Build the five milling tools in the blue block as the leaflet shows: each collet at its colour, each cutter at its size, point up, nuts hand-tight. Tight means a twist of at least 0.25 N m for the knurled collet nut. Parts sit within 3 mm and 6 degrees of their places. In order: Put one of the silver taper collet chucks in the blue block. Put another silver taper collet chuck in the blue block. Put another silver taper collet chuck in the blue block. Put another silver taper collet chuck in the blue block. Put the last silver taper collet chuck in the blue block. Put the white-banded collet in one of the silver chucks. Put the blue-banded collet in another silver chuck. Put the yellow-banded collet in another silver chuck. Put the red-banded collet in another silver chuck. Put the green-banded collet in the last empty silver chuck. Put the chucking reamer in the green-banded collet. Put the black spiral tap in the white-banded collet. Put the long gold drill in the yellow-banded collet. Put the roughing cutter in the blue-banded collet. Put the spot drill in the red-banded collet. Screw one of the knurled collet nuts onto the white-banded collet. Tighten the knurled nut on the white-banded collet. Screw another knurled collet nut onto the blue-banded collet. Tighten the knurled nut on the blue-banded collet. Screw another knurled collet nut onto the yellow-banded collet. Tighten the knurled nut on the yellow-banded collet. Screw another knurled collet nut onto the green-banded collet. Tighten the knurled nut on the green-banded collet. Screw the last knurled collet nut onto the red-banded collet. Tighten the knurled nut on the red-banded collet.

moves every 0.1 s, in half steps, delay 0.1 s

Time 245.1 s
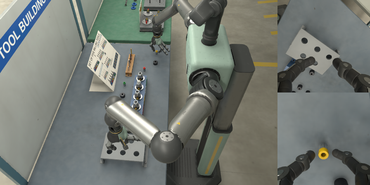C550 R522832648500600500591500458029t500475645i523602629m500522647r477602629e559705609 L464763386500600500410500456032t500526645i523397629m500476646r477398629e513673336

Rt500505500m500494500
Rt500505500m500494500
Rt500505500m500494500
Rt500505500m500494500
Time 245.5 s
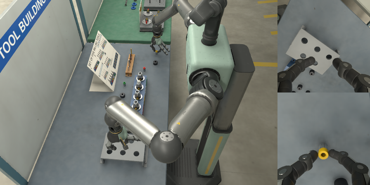C550 R522832648500600500591500458017t500481645i523602629m500516647r477602629e559705609 L464763386500600500410500456032t500526645i523397629m500476646r477398629e513673336

Rt500501500m500496499
Rt500504498i500499501m500492496r500499501
Rt500507497i500495504m500487494r500495504
R501486496i500492506m500488495r500492506
R498464489t500508497
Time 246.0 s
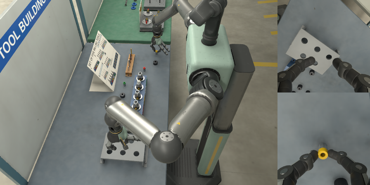C550 R522832648500600500591500458015t500482645i523601631m500514647r477601631e559705609 L464763386500600500410500456032t500526645i523397629m500476646r477398629e513673336

R489448469i500494505r500494505
R474446436500496500500i500493504r500493504
R465454413500494500500
R461460406500494500500i500493504r500493504
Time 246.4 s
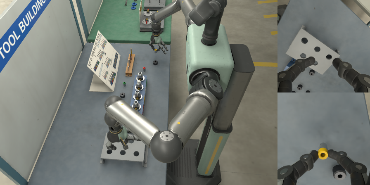C550 R519823642500600500591500459014t500482645i523593637m500514647r477593637e567700610 L464763387500600500410500456032t500526645i523397629m500476646r477398629e513673336

R461464406500494500500i500493504r500493504
R461464406500494500500
R459464404498494500500i500493504r500493504
R461466404498494500500i500494503r500494503
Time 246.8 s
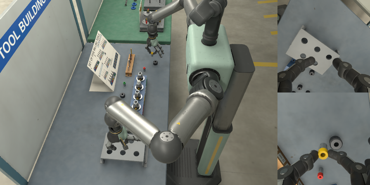C550 R510814619500600501593500464014t500482645i523583642m500514647r477583642e570698610 L464763386500600500410500456032t500526645i523397629m500476646r477398629e513673336

R460464402500494500500
R460464402500492500500
R461464404498492500500
R461464404498492500500
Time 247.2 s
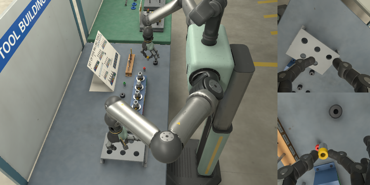C550 R502808601500600501595500468014t500482645i523578645m500514647r477578645e565697610 L464763386500600500410500456032t500526645i523397629m500476646r477398629e513673336

R460464402498492500500e438492493
R462466402500492500500
R463464405500492500500
R466464403498492500500
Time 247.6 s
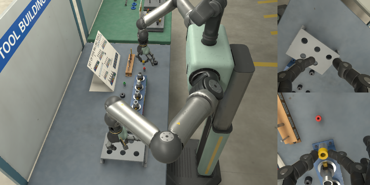C550 R494800580500600500597500474014t500482645i523578645m500514647r477578645e554696609 L464763386500600500410500456032t500526645i523397629m500476646r477398629e513673336

R466464401498492500500
R470466402500492500500
R473464399500492500500e416484465
R477464398498494500500e413468458 Le497496503
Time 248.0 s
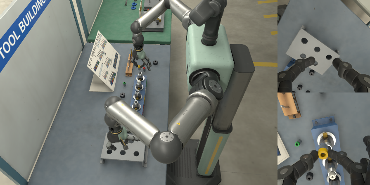C550 R486792557500600501598500481014t500482645i523578645m500514647r477578645e534694602 L464763386500600500410500456032t500526645i523397629m500476646r477398629e513673336

R482464395498494500500e412456448
R490464397500492500500e419458445
R496468396500492500500e422464440
R503476394498494500500e424464430
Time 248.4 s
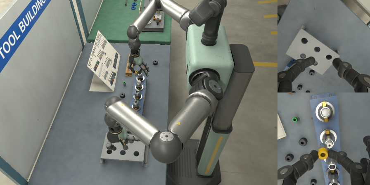C550 R482785534500600501599500486014t500482645i523578645m500514647r477578645e516685590 L464763386500600500410500456032t500526645i523397629m500476646r477398629e514673336

R505502402498496500500e430480432
R507538419498496500500e439514438
R505556444500496500500
R504556474
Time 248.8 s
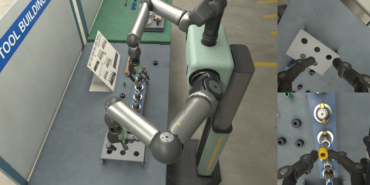C550 R483788515500600501599500489014t500482645i523578645m500514647r477578645e503686577 L464763386500600500410500456032t500526645i523397629m500476646r477398629e513673336

R503540495
R503516503
hold
R504498501
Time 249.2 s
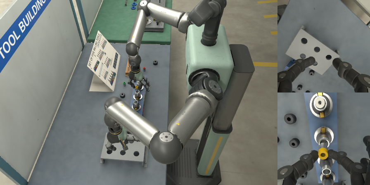C550 R483795513500600501599500490014t500482645i523578645m500514647r477578645e502689575 L464763386500600500410500456032t500526645i523397629m500476646r477398629e514673336

hold
hold
hold
R501500502
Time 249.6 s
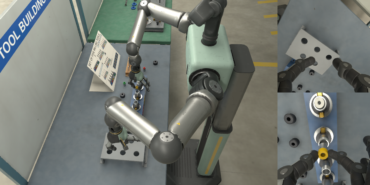C550 R483795513500600501599500490014t500482645i523578645m500514647r477578645e502689575 L464763386500600500410500456032t500526645i523397629m500476646r477398629e514673336

R503500505
R503498503
hold
R502498500
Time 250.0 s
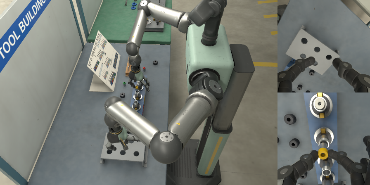C550 R483795514500600501599500490014t500482645i523578645m500514647r477578645e502690576 L464763386500600500410500456032t500526645i523397629m500476646r477398629e514673336

hold
R504502501
R504504501
R504506501
R502508500
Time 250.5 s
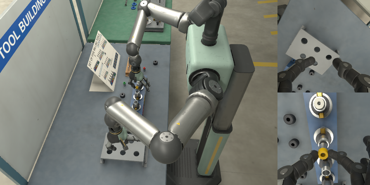C550 R483796513500600501599500490014t500482645i523578645m500514647r477578645e502690576 L464763386500600500410500456032t500526645i523397629m500476646r477398629e514673336

R502508500
R502506500
R502506500
R504506501
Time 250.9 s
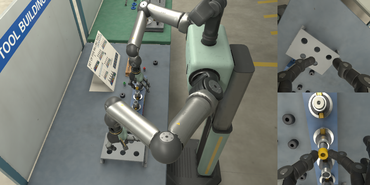C550 R483798513500600501599500490014t500482645i523578645m500514647r477578645e501691575 L464763386500600500410500456032t500526645i523397629m500476646r477398629e514673336

R504506501
R501506502
R501506502
R503508503
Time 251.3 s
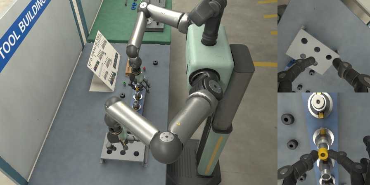C550 R483800513500600501599500490014t500482645i523578645m500514647r477578645e501692575 L464763386500600500410500456032t500526645i523397629m500476646r477398629e514673336

R504510501
R502510500
R502510500
R501510502
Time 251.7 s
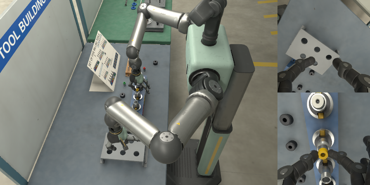C550 R483802513500600501599500490014t500482645i523578645m500514647r477578645e501694575 L464763386500600500410500456032t500526645i523397629m500476646r477398629e514673336

R501510502
R501508502
R501496502
R501494502
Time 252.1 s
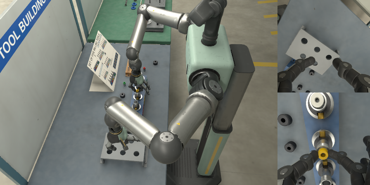C550 R483804513500600501599500490014t500482645i523578645m500514647r477578645e501695574 L464763386500600500410500456032t500526645i523397629m500476646r477398629e514673336

hold
hold
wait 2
Rt500506498m500491497
Rt500502499m500496499
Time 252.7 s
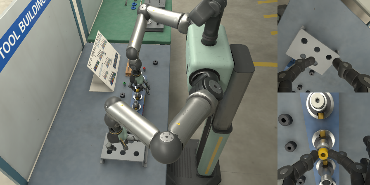C550 R483804513500600501599500490014t500482645i523578645m500514647r477578645e501695575 L464763386500600500410500456032t500526645i523397629m500476646r477398629e513673336

Rt500499500m500501500
hold
Rt500499500
Rt500499500m500500499
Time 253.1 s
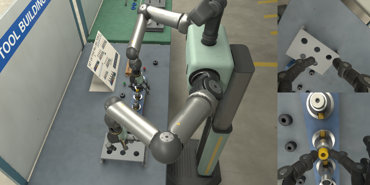C550 R483804513500600501599500490017t500481645i523578645m500516647r477578645e501695575 L464763386500600500410500456032t500526645i523397629m500476646r477398629e513673336

Rt500497500m500502500
Rt500493500i500507497m500508500r500507497
Rt500493500i500514492m500508500r500514492
Rt500495500i500514492r500514492
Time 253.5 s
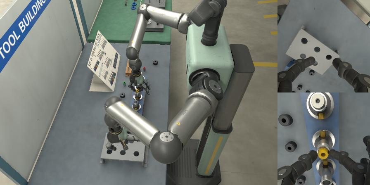C550 R483804513500600501599500490022t500479645i523579645m500518647r477579645e501695575 L464763386500600500410500456032t500526645i523397629m500476646r477398629e513673336

Rt500498500i500513491r500513491
Ri500512491r500512491
R502496500i500510493r500510493
R503476503
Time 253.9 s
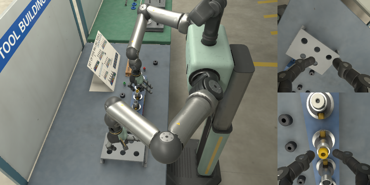C550 R483804513500600501599500490032t500474645i523596635m500524647r477596635e501695575 L464763386500600500410500456032t500526645i523397629m500476646r477398629e514673336

R504454509
R509456541500502500500
R514470578500506500500i500502498r500502498
R517490601500506500500i500502498r500502498
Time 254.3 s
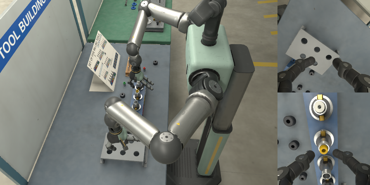C550 R484796517500600501599500489032t500474645i523601631m500524647r477601631e504691579 L464763386500600500410500456032t500526645i523397629m500476646r477398629e514673336

R517506609500506500500e576496570
R517516607500508500500e576500561
R516516603500508500500i500503497
R518518605502508500500r500503497
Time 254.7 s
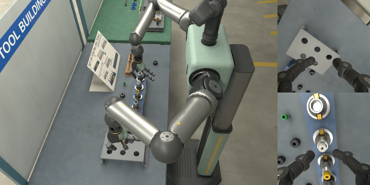C550 R487797539500600500599500484032t500474645i523601631m500524647r477601631e521690594 L464763386500600500410500456032t500526645i523397629m500476646r477398629e514673336

R518520605502508500500
R516518605500508500500
R516518605500508500500
R518520605502510500500
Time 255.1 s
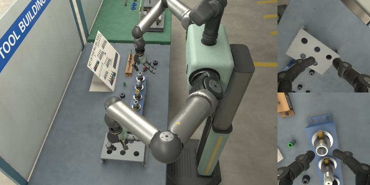C550 R490801564500600500597500477032t500474645i523601631m500524647r477601631e542693605 L464763386500600500410500456032t500526645i523397629m500476646r477398629e513672336

R518524603502510500500
R517534599500508500500
R515544592500506500500
R512558579502506500500
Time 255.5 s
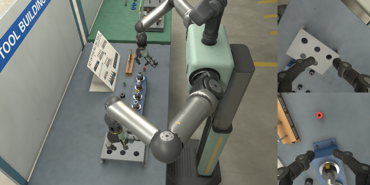C550 R493807584501600499596499472032t500474645i523601631m500524647r477601631e550695608 L464763386500600500410500456032t500526645i523397629m500476646r477398629e513672336

R512570562501506502500e499532498
R508566537e491530496
R506554516
R501528502
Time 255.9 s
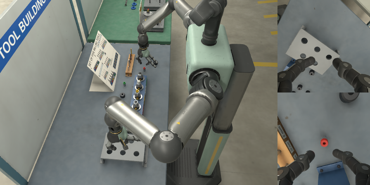C550 R495823598500600500595500468032t500474645i523601631m500524647r477601631e550701607 L464763386500600500410500456032t500526645i523397629m500476646r477398629e513673336

hold
hold
hold
hold
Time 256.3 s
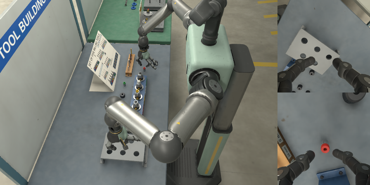C550 R495825598500600500595500468032t500474645i523601631m500524647r477601631e549701607 L464763386500600500410500456032t500526645i523397629m500476646r477398629e513673336

hold
hold
hold
R503512495
R506526493500500498500
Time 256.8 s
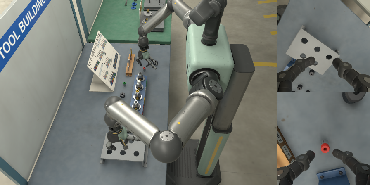C550 R495825598500600500595500468032t500474645i523601631m500524647r477601631e549701607 L464763386500600500410500456032t500526645i523397629m500476646r477398629e513673336

R505530495
R501524496
R502514499
hold
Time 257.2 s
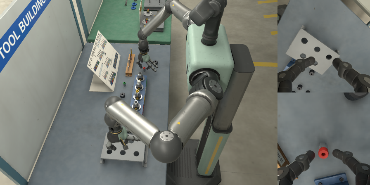C550 R495832597501600500595499468032t500474645i523601631m500524647r477601631e546704606 L464763386500600500410500456032t500526645i523397629m500476646r477398629e513673336

hold
hold
Rt500502500i500502498m500498500r500502498
Rt500505500m500495500
Rm500495500
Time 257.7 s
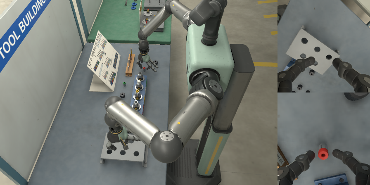C550 R495832597501600500595499468032t500474645i523601631m500524647r477600631e546704606 L464763386500600500410500456032t500526645i523397629m500476646r477398629e513673336

Rt500505500m500495500
Rt500505500m500495500
Rt500505500m500495500
Rt500505500m500495500
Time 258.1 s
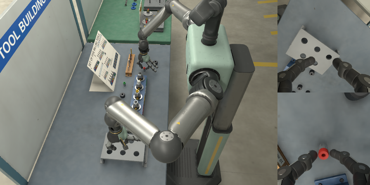C550 R495832597501600500595499468021t500480645i523600631m500518647r477600632e546704606 L464763386500600500410500456032t500526645i523397629m500476646r477398629e513673336

Rt500500501m500495500
Rt500502499i500502498m500495498
Rt500505498i500499500m500491496r500500499
R502494499t500508497i500496503m500489495r500496503
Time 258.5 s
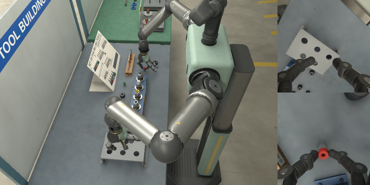C550 R495832597501600500595499468017t500481645i523600632m500515647r477600632e546704606 L464763386500600500410500456032t500526645i523397629m500476646r477398629e513673336

R502474499t500508497i500494505r500494505
R500448498t500509497i500495504m500489496r500495504
R498422493500498502500i500497502r500496503
R497406487500496500500i500497502
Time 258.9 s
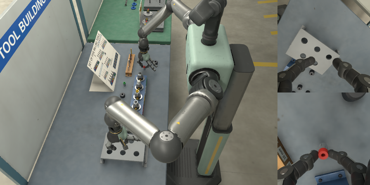C550 R495826597501600500595500468015t500482645i523592638m500514646r477593637e549702607 L464763386500600500410500456032t500526645i523397629m500476646r477398629e513673336

R489402470500496500500r500497502
R481410452500496500500i500497502
R471430433500496498500e470482495
R462446419500494498500e443482488
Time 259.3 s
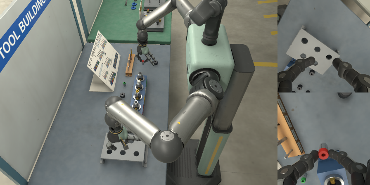C550 R493807591499600500596500471014t500483645i523589640m500515647r477589640e555697609 L464763386500600500410500456032t500526645i523397629m500476646r477398629e513673336

R458462412500494500500r500499501e430486483
R459474408498494500500
R459484404498494500500
R462490402500494500500
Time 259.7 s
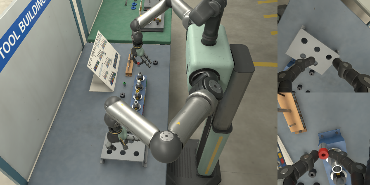C550 R484798573500600500597500475014t500483645i523587641m500515647r477589640e542694605 L464763386500600500410500456032t500526645i523397629m500476646r477398629e513673336

R465490399500494500500
R469490400498494500500
R473490399498494500500e421496452
R480490396500494500500e423494444
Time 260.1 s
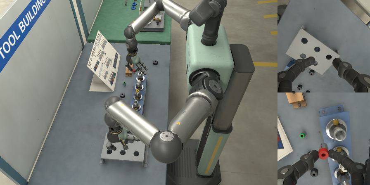C550 R475796549500600500598500480014t500483645i523587641m500515647r477587641e521694594 L464763386500600500410500456032t500526645i523397629m500476646r477398629e513673336

R488488396500494502500
R496490396498494501500
R505490396498494500500
R512490398500494500500
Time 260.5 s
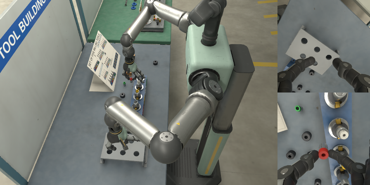C550 R473794529500600500599500484014t500483645i523587641m500515647r477587641e510694586 L464763386500600500410500456032t500526645i523397629m500476646r477398629e514673336

R519490396500494500500e441486428
R526490399500494500500e445474423
R528492400e450488424
R529498406498496500500e458502428
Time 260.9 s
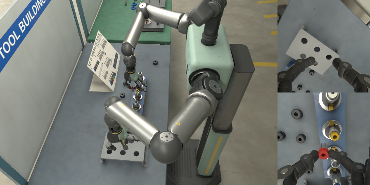C550 R476793507500600500599500488014t500483645i523587641m500515647r477587641e498691570 L464763386500600500410500456032t500526645i523397629m500476646r477398629e513672336

R521508431e469514443
R512516458
R510516484
hold
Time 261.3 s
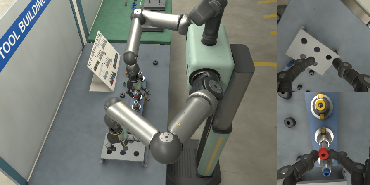C550 R481795491500600500600500490014t500483645i523587641m500515647r477587641e491694557 L464763386500600500410500456032t500526645i523397629m500476646r477398629e513672336

hold
hold
hold
hold
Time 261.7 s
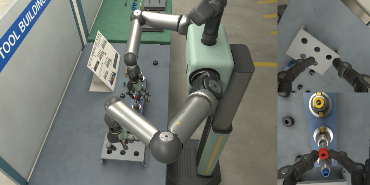C550 R481795491500600500600500490014t500483645i523587641m500515647r477587641e491694557 L464763386500600500410500456032t500526645i523397629m500476646r477398629e513672336

R501498502
hold
hold
hold
R501500502
